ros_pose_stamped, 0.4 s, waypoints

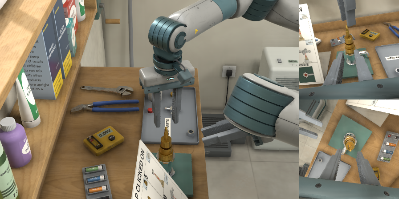R 678 54 1059, 0 0 -100, 87 48 0, 39. L 565 45 1010, 90 14 -42, 16 -99 0, 26. Base. Camera 554 853 1775, 16 -76 -62, -98 -20 -1
right_pose: {position: {x: 0.6778, y: 0.0537, z: 1.0592}, orientation: {x: -0.508, y: -0.862, z: 0.000, w: 0.001}}
right_gripper: {position: 0.0392}
left_pose: {position: {x: 0.5652, y: 0.0452, z: 1.0103}, orientation: {x: -0.840, y: -0.067, z: -0.536, w: 0.040}}
left_gripper: {position: 0.0262}
base: {forward: 0.0000, left: 0.0000, turn_left: 0.000}

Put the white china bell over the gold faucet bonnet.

right_pose: {position: {x: 0.6984, y: -0.0195, z: 1.0654}, orientation: {x: -0.017, y: -1.000, z: 0.001, w: 0.002}}
left_pose: {position: {x: 0.5656, y: 0.0452, z: 1.0101}, orientation: {x: -0.840, y: -0.067, z: -0.536, w: 0.041}}
base: {forward: 0.0000, left: 0.0002, turn_left: 0.000}
